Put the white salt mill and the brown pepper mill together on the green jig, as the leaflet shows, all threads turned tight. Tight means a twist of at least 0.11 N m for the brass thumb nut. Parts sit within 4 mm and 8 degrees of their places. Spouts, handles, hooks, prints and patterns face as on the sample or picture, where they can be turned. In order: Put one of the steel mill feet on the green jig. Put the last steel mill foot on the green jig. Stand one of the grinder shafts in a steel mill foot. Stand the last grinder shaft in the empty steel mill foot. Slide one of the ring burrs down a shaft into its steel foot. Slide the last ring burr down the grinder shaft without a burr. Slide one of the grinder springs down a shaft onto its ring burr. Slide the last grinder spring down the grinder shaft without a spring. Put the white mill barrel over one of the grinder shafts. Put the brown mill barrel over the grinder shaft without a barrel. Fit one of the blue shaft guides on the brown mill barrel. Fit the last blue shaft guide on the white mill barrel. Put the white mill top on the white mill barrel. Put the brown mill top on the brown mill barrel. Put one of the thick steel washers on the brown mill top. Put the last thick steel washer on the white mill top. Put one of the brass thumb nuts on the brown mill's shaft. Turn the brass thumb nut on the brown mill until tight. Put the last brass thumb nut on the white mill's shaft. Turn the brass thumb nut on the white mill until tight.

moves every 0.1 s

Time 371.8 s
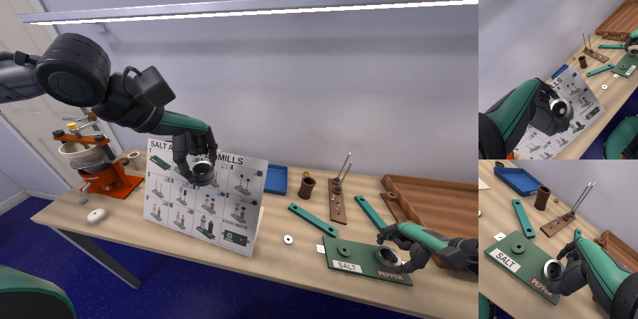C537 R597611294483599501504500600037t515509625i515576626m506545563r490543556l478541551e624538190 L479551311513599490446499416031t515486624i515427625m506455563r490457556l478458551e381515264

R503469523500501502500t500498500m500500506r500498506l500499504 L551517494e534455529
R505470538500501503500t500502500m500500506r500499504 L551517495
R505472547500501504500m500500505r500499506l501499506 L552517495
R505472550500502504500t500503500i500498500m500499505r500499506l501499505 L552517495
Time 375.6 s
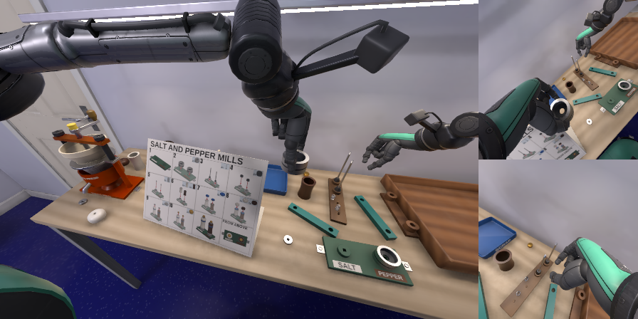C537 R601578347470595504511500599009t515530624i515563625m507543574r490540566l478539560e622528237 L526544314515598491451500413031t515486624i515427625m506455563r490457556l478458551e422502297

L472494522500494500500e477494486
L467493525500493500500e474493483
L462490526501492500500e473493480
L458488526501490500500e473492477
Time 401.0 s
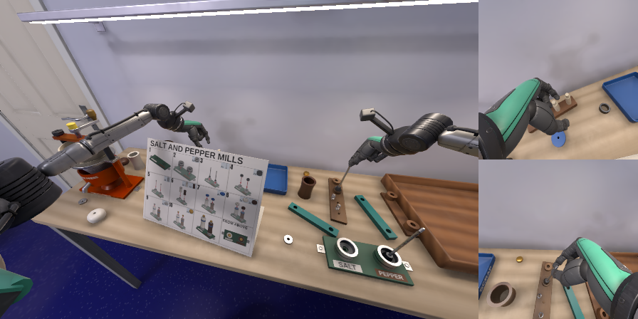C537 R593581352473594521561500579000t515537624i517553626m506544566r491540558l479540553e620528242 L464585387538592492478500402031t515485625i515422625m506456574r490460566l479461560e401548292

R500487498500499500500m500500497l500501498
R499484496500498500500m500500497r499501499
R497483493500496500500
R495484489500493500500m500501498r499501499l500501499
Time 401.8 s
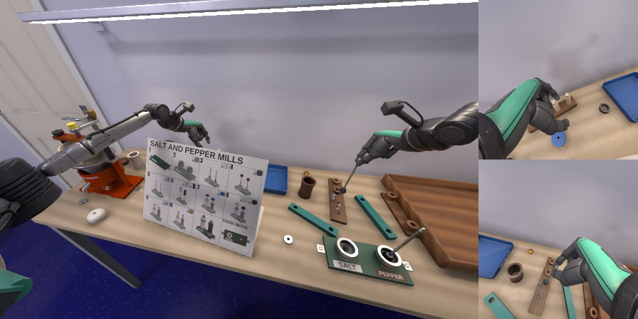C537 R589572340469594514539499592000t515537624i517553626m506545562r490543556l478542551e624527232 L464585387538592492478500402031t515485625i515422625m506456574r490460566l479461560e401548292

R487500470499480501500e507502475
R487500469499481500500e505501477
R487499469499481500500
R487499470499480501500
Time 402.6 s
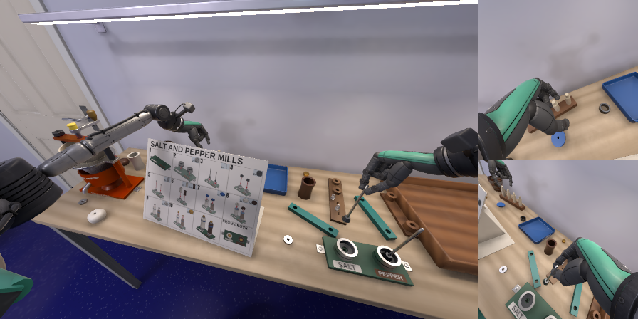C537 R577572314467594495483500599000t515537624i517553626m506545562r490543555l478542550e627531214 L465585387538592492478500402031t515485625i515422625m506456574r490460566l479461560e401548292

R488500472499482501500
R489500474499484500500
R490501479499486500500
R492501483500488501500
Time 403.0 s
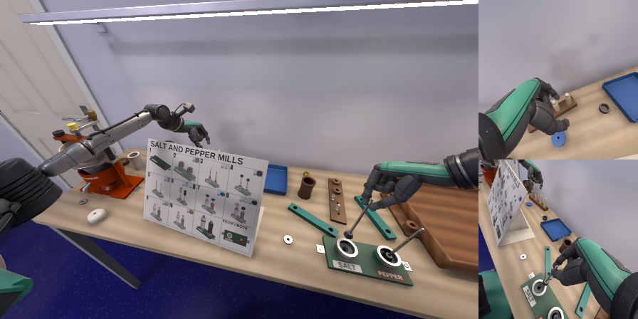C537 R573573304469594488463500593000t515537624i517553626m506545562r490543555l478542550e627533209 L465585387538592492478500402031t515485625i515422626m506456574r490460566l479461560e401548292

R494503487500491501500
R496505490499494500500
R498505494
R499505497500499500500
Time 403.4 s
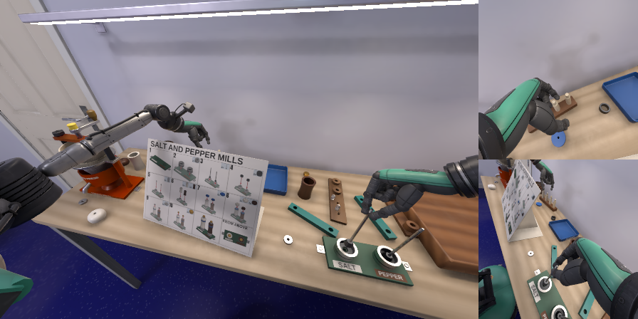C537 R571575300470594484454500589000t515537624i517553626m506545562r490543555l478542550e627533208 L464585387538592492478500402031t515485625i515422626m506456574r490460566l479461560e401548292

R499504499500499500500
R500503499
R500502500
hold
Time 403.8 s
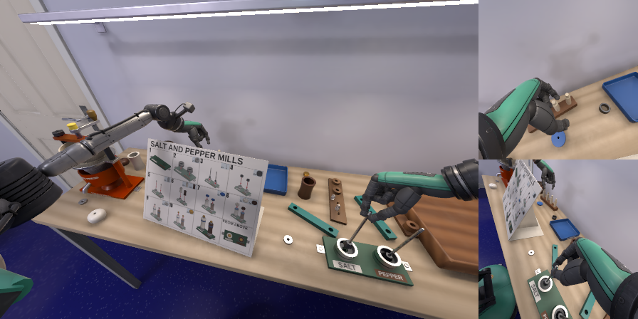C537 R571576300470594484454500589000t515537624i517553626m506545562r490543555l478542550e627533208 L464585387538592492478500402031t515485625i515422626m506456574r490460566l479461560e401548292

hold
hold
R500499499
hold
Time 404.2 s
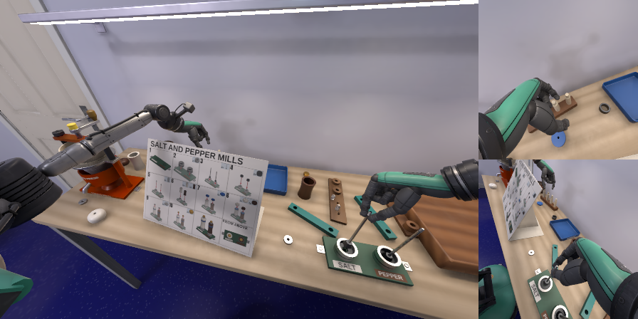C537 R571576300470594484454500589000t515537624i517553626m506545562r490543555l478542550e627533208 L464585387538592492478500402031t515485625i515422626m506456574r490460566l479461560e401548292

R501500498
R501501497
R502501496t504511496i501490496
R502501496
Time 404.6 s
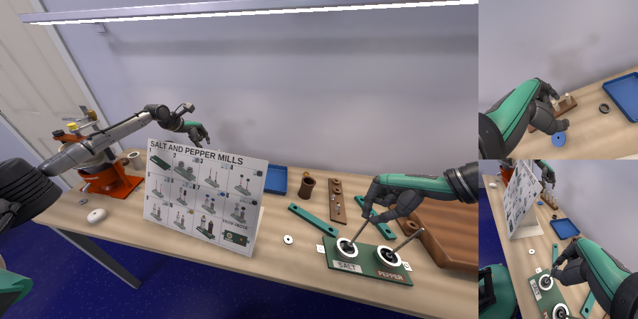C537 R572577298470594484454500589000t516538624i517553626m506545562r490543555l478542550e627534206 L464585387538592492478500402031t515485625i515422625m506456574r490460566l479461560e401548292

R501501497
R501501497
R501501498t501510496
R500502499
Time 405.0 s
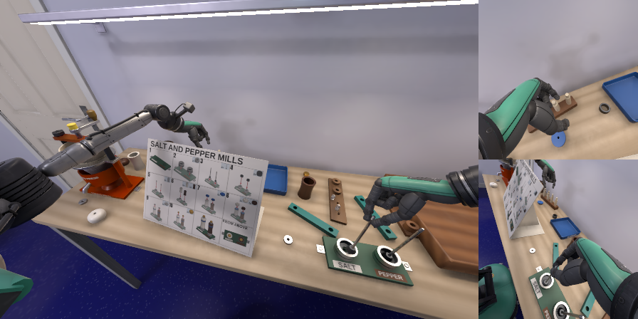C537 R572578297470594484454500589000t517538624i517553626m506545562r490543555l478542550e627534205 L464585387538592492478500402031t515485625i515422626m506456574r490460566l479461560e401548292

R500503500
R500503500
R500503500
R500499500
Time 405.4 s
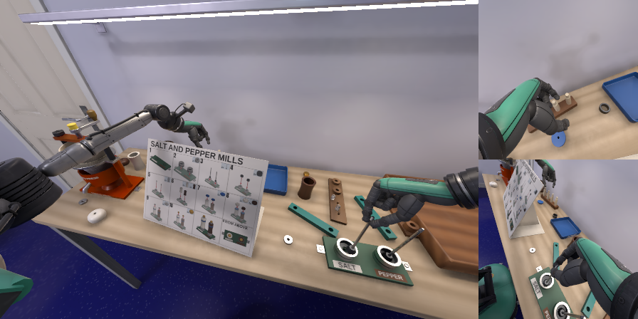C537 R572579298470594484454500589000t517538624i517553625m506545562r490543555l478542550e627534205 L465585387538592492478500402031t515485625i515422626m506456574r490460566l479461560e401548292

hold
hold
hold
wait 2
R500499498
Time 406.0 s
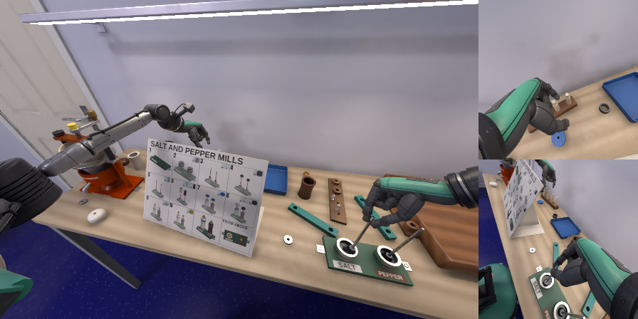C537 R572578298470594484454500589000t517538624i517553625m506545562r490543555l478542550e627534205 L465585387538592492478500402031t515485625i515422626m506456574r490460566l479461560e401548292

R501499498
R501498498t500510497
R500497499
R499496500
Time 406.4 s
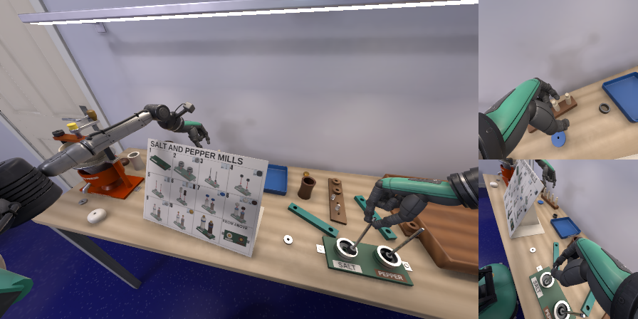C537 R572578297470594484454500589000t516537624i517553625m506545562r490543555l478542550e627534204 L464585387538592492478500402031t515485625i515422625m506456574r490460566l479461560e401548292

R499496502
R499496502
R499497502
R499498502
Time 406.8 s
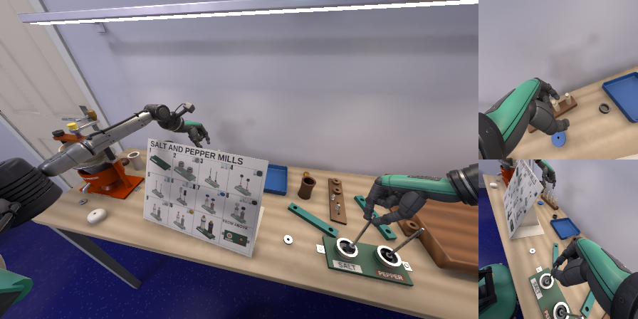C537 R572577298470594484454500589000t516537624i517553625m506545562r490543555l478542550e627534205 L464585387538592492478500402031t515485625i515422625m506456574r490460566l479461560e401548292

R499499501
hold
hold
hold
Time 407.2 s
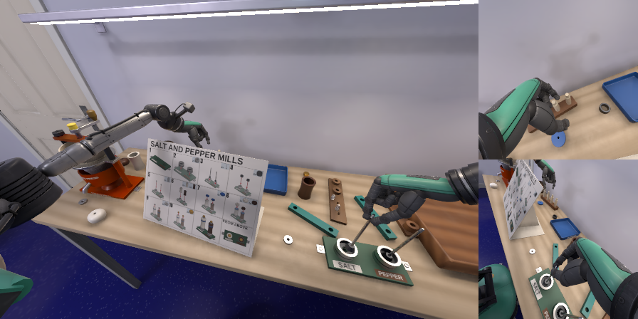C537 R572577298470594484454500589000t516537624i517553625m506545562r490543555l478542550e627534206 L464585387538592492478500402031t515485625i515422625m506456574r490460566l479461560e401548292

hold
R499500501
hold
R498501501
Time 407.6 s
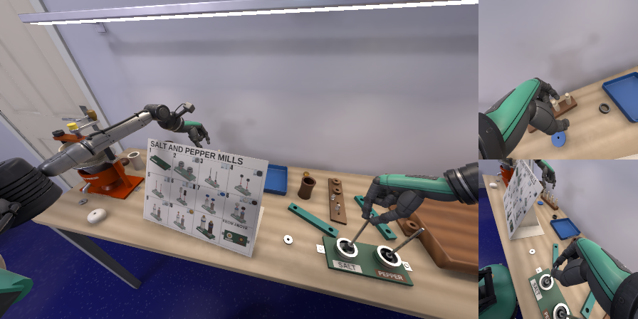C537 R571577298470594484454500589000t516537624i517553625m506545562r490543555l478542550e627534206 L464585387538592492478500402031t515485625i515422625m506456574r490460566l479461560e401548292

R498501502
R498501502
hold
R499501501
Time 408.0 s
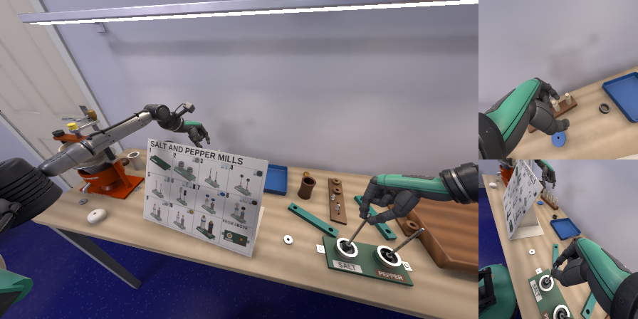C537 R571578299470594484454500589000t516537624i517553625m506545562r490543555l478542550e627534207 L464585387538592492478500402031t515485625i515422625m506456574r490460566l479461560e401548292

R499501501
R499502500
R500503500
R500503500
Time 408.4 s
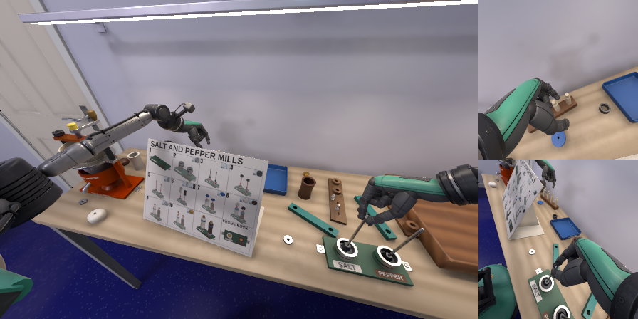C537 R571579299470594484454500589000t516537624i517553625m506545562r490543555l478542550e627534207 L464585387538592492478500402031t515485625i515422626m506456574r490460566l479461560e401548292

R500503500
R500503499
R500499500
hold
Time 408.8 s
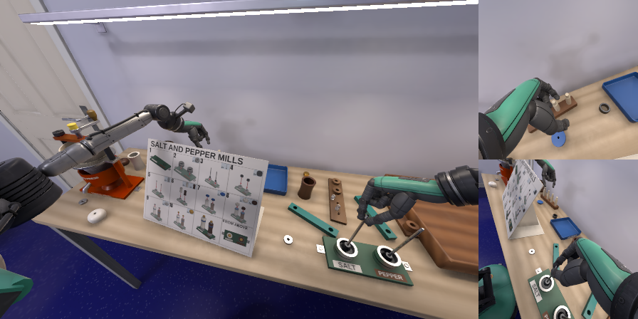C537 R571579299470594484454500589000t516537624i517553625m506545562r490543555l478542550e627534208 L465585387538592492478500402031t515485625i515422625m506456574r490460566l479461560e401548292

hold
hold
hold
hold
R500499499
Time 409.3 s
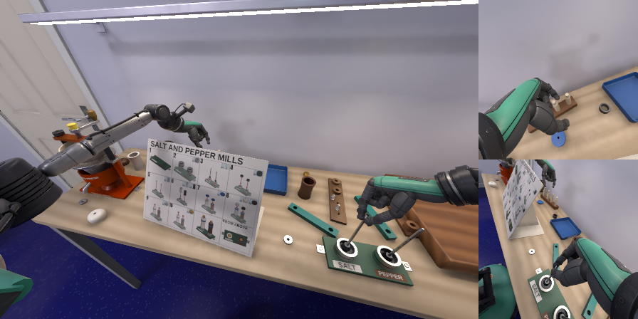C537 R571579299470594484454500589000t516537624i517553625m506545562r490543555l478542550e627534208 L465585387538592492478500402031t515485625i515422626m506456574r490460566l479461560e401548292

R500500499500496500500
R500500499500490500500
R500500499500487500500
R501500499500486500500
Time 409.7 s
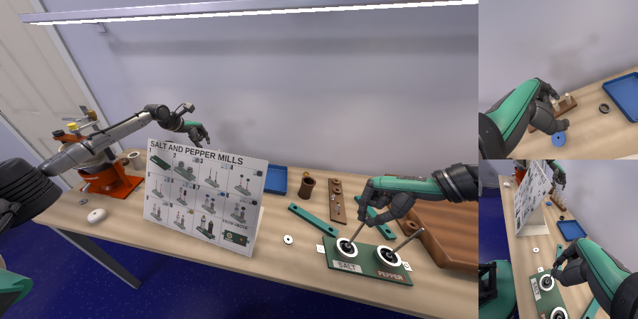C537 R571580299472594480442500581000t516537624i517553625m506545562r490543555l478542550e627534210 L465585387538592492478500402031t515485625i515422625m506456574r490460566l479461560e401548292

R501501499500485500500
R501501499500485500500
R500500499500485500500
R500500499500485500500
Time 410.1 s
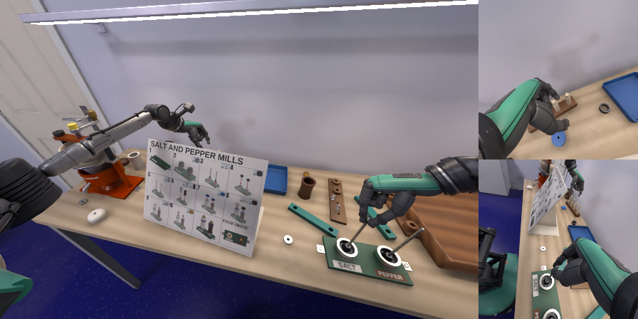C537 R571580298478594475425500566000t516537624i517553625m506545562r490543555l478542550e627534216 L465585387538592492478500402031t515485625i515422626m506456574r490460566l479461560e401548292

R500500499500489500500
hold
hold
hold
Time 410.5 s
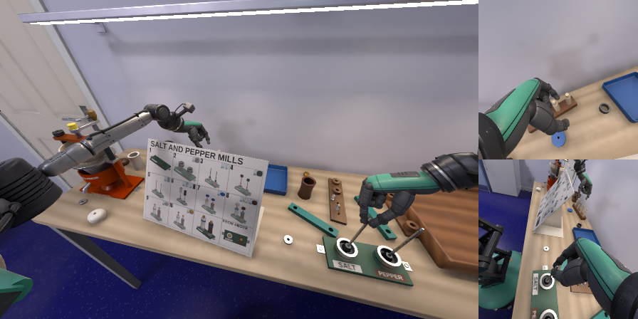C537 R571580298479594473421500561000t516537624i517553625m506545562r490543555l478542550e627534219 L465585387538592492478500402031t515485625i515422626m506456574r490460566l479461560e401548292

R500500500500497500500
R500500500499491500500
R500500501499486500500
R499500501500485500500
